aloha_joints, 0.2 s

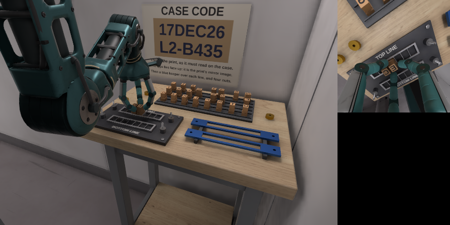R joints -33 -6 119 7 -78 161, 344 170 51, 2 -10 -100, -64 -77 6, 28, tips 0 -23 153, 18 10 152, -20 11 153. Torso joints 770. Base. Camera 0 -308 354, 61 62 -50, 70 -71 -1
[-0.569, -0.097, 2.083, 0.129, -1.361, 2.815, 0.19, 0.000, -0.023, 0.153, 0.018, 0.010, 0.152, -0.020, 0.011, 0.153, 0.770, 0.000, 0.000, 0.000]

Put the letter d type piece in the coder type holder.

[-0.531, -0.063, 2.119, 0.150, -1.433, 2.791, 0.20, 0.000, -0.024, 0.152, 0.019, 0.011, 0.152, -0.020, 0.011, 0.152, 0.770, 0.000, 0.000, 0.000]
